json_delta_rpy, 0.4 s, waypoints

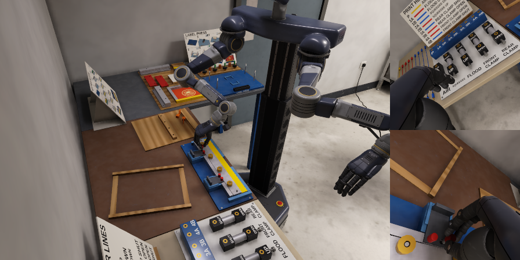R 420 -104 81, 2 -4 -100, 78 -63 4, 3, tips 16 38 124, 24 56 125, 7 55 125, -10 43 56, -22 42 51. L 401 560 274, 0 0 -100, -92 38 0, 96, tips 15 12 123, 21 -106 124, 4 -106 125, -13 -107 122, -28 -104 102. Base. Camera 1257 632 1014, -58 -55 -60, -68 73 -1

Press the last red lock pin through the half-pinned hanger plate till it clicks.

{"right": {"position": {"x": -0.2, "y": 0.1, "z": -9.9}, "rotation": {"roll": -0.7, "pitch": -0.2, "yaw": 0.0}, "grip": 0.00, "thumb": {"thumb_x": 1.5, "thumb_y": 15.8, "thumb_z": -6.0}, "index": {"index_x": -2.6, "index_y": -8.9, "index_z": -2.7}, "middle": {"middle_x": -0.7, "middle_y": -7.7, "middle_z": -4.0}, "ring": {"ring_x": -0.4, "ring_y": -0.6, "ring_z": -0.1}, "little": {"little_x": 0.4, "little_y": 0.0, "little_z": -0.1}}, "left": {"position": {"x": 0.0, "y": 0.2, "z": -0.1}}}
